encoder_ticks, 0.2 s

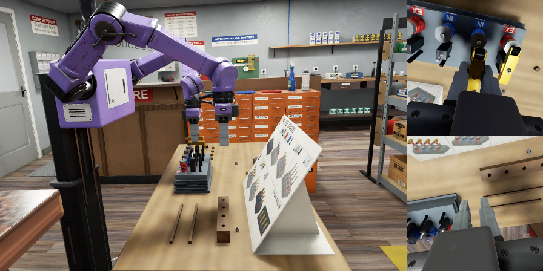R joints 132 21 24 83 -18 -70 37, 578 -244 229, 0 0 -100, 8 -100 0, 18. L joints 116 9 58 98 94 73 60, 440 -17 179, 0 0 -100, -9 100 0, 23. Torso joints 827. Base. Camera 663 -1134 474, -16 96 -25, 99 15 -5
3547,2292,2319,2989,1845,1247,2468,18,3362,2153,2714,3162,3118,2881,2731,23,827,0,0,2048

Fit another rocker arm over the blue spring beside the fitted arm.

3547,2292,2319,2990,1845,1247,2468,18,3350,2147,2709,3158,3111,2871,2739,0,827,0,0,2048
